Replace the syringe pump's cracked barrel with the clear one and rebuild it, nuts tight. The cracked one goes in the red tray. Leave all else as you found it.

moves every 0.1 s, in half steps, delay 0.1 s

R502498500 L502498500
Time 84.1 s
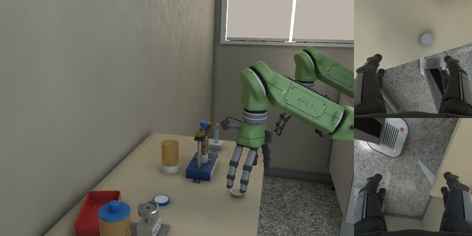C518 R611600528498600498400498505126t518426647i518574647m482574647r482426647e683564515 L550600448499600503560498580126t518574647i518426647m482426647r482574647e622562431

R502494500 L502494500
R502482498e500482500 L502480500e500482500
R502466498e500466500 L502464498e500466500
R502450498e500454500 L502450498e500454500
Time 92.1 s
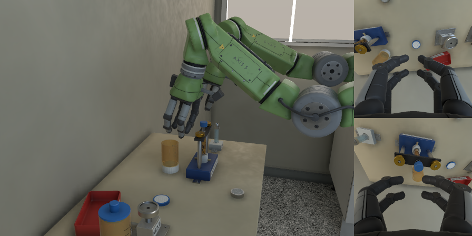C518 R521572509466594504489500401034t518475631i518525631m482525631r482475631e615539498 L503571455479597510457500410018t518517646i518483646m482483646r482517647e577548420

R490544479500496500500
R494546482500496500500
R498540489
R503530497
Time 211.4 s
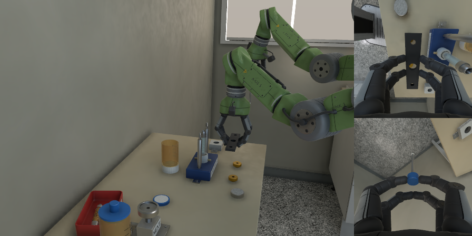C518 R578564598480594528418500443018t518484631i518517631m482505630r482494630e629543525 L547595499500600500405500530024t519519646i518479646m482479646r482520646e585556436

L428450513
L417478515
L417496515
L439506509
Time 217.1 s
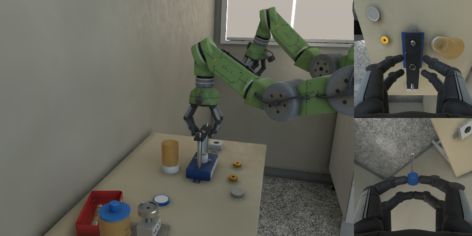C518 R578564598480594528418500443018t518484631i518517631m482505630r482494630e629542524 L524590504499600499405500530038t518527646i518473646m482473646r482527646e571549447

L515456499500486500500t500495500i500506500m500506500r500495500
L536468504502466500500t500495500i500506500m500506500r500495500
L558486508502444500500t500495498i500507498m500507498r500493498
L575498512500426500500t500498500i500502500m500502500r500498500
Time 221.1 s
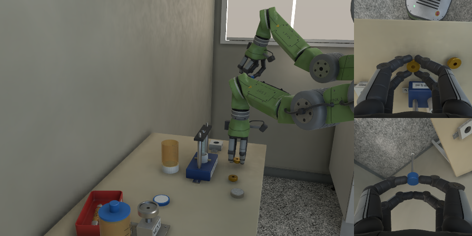C518 R578564598480594528418500443018t518484631i518517631m482505630r482494630e629542525 L554619511499600500471500404003t519510646i518491646m482490646r482510646e587553441

L500496498t500496499i500507498m500506498r500493498
Li500507497
hold
L501492496500490498500t499496498i500507497m500506497r500493497
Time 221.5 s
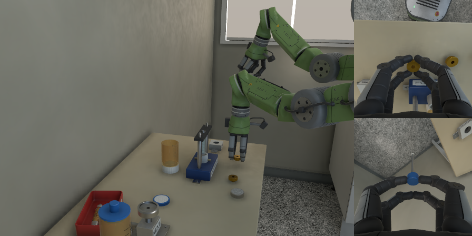C518 R578564598480594528418500443018t518484631i518517631m482505630r482494630e629542525 L554617511499600500471500404002t519509646i518491646m482491646r482510646e587552441

L498476498500476500500
L494454499500452500500i500506498
L490432500500426500500
L488418499500408500500
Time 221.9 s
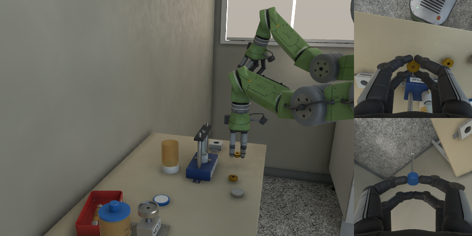C518 R578564598480594528418500443018t518484631i518517631m482505630r482494630e629542525 L554612511500600500489500401001t519509645i518492646m482491645r482509646e587550441

L487414501500402500500
L485418501498402500500
L479424502498400500500
L471436504500398502500
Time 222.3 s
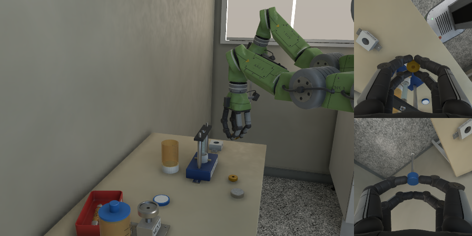C518 R578564598480594528418500443018t518484631i518517631m482505630r482494630e629542525 L551597512500600500547500412001t519509645i518492646m482491645r482509646e585539443

L462450504500398502500
L456462507500396502500e472472525
L447474509500394502500e467480528
Re498498502 L443486510500394502500e463490529
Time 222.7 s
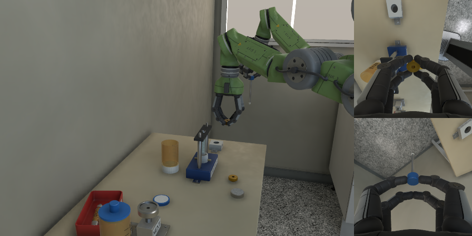C518 R578564598480594528418500443018t518484631i518517631m482505630r482494630e629543525 L543584513500600499597500475001t519509645i518492646m482491645r482509646e581530447

Re500494502 L436492511502394502500e459492530
L443498508502410502500
L458498505502434502500
L477500501502460502500
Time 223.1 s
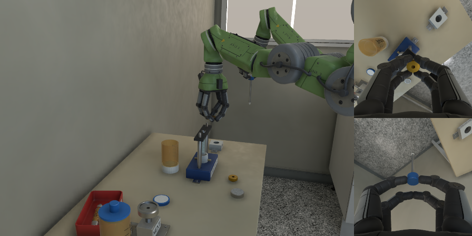C518 R578564598480594528418500443018t518484631i518517631m482505630r482494630e629542524 L532582516500600498591501540001t519509645i518492646m482491645r482509646e573527453

hold
hold
hold
hold
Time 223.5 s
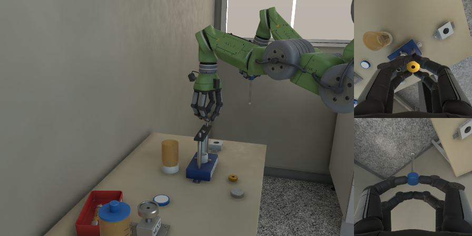C518 R578564598480594528418500443018t518484631i518517631m482505630r482494630e629542524 L527583517500600499579501561001t519509645i518492646m482491645r482509646e571526454

L500500498500484500500
L501502496500468500500
L503506497502460502500
L505510497502460502500
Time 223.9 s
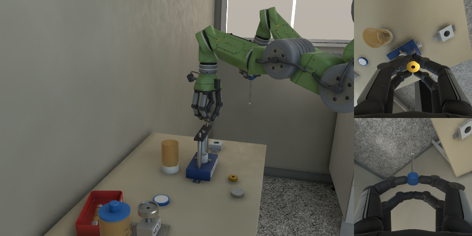C518 R578564598480594528418500443018t518484631i518517631m482505630r482494630e629542524 L527583517500600498572501570001t519509645i518492646m482491645r482509646e571525454

L505514495502472500500
L503514497502496500500
L501510496500548500500
L500504498498596500500
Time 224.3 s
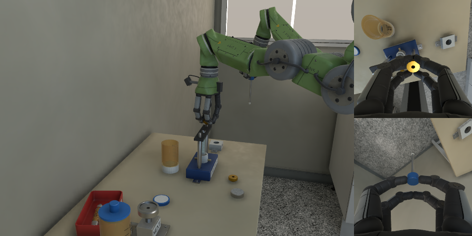C518 R578564598480594528418500443018t518484631i518517631m482505630r482494630e629542524 L528586517499600499558501582001t519509645i518492646m482491645r482509646e572526453

L501500496498618500500
L503498497500622498500t500497499i500508496m500506498
L503498497498622498500
L501498496498622500500
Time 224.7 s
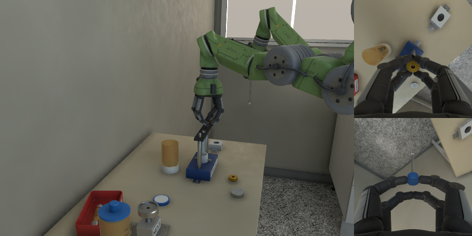C518 R578564598480594528418500443018t518484631i518517631m482505630r482494630e629542524 L527587517499600499598501518001t519509645i518491646m482491645r482509645e572529453

L501498496498624500500
L503498497500624498500
L503498497498622498500
L501498496498622500500
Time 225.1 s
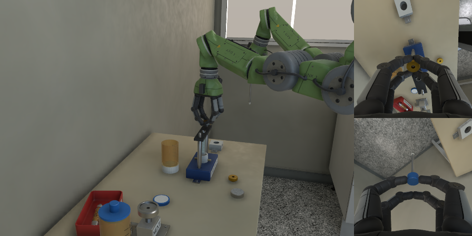C518 R578564598480594528418500443018t518484631i518517631m482505630r482494630e629542524 L527587517499600499576500435001t519509645i518492646m482492645r482509645e571533453

L501498496498624500500
L503498495500624500500
L501498496500622498500
L501498496498622498500
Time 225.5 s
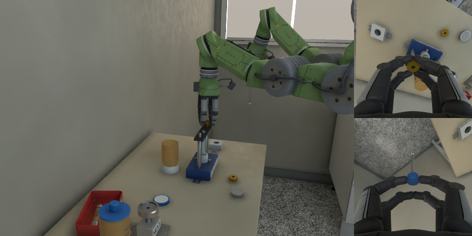C518 R578564598480594528418500443018t518484631i518517631m482505630r482494630e629542524 L528587517499600499497499400001t519509645i518492646m482492645r482509645e571537454

L501498494498622500500
L501498496498622500500
L501498496498624500500
L501498496500624500500
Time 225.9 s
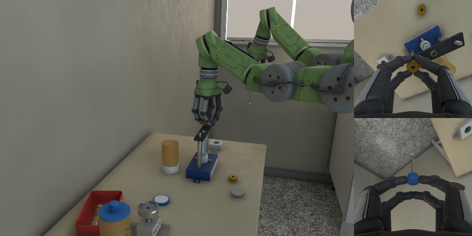C518 R578564598480594528418500443018t518484631i518517631m482505630r482494630e629542524 L528587517499600499420499439001t519509645i518492646m482492645r482509645e571540454

L501498496500622500500
L501498496498622500500
L501498496498622500500
L501498496498622500500
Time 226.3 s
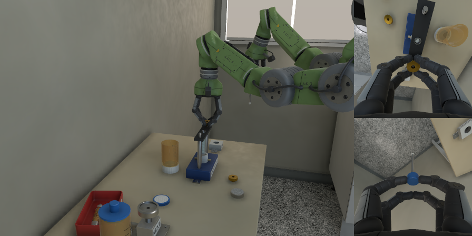C518 R578564598480594528418500443018t518484631i518517631m482505630r482494630e629542524 L528587517499600499403499524001t519509645i518492646m482492645r482509645e570543455

L501498496498624500500
L501498496498624500500
L501498496500622498500
L501498496500614498500t499496499i500507498r500494498
